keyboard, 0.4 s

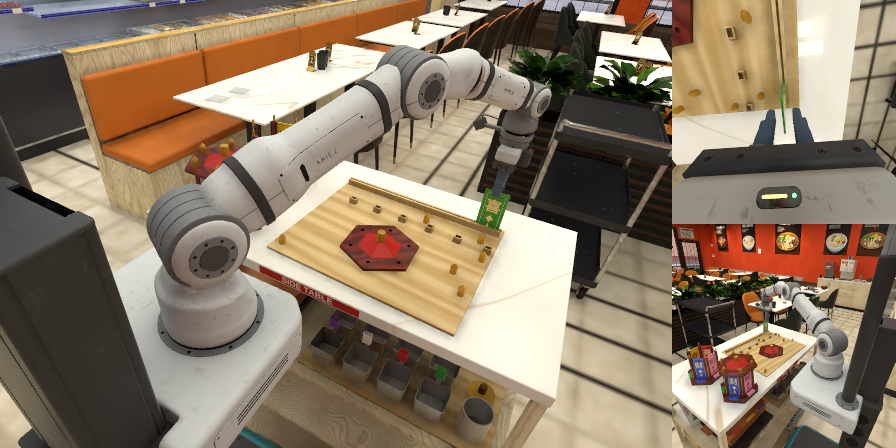R 430 488 867, 0 100 0, 53 0 85, 24. Base. Camera 1528, 3 58 81, 100 -6 0

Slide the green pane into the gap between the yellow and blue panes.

> d1 f39 w1
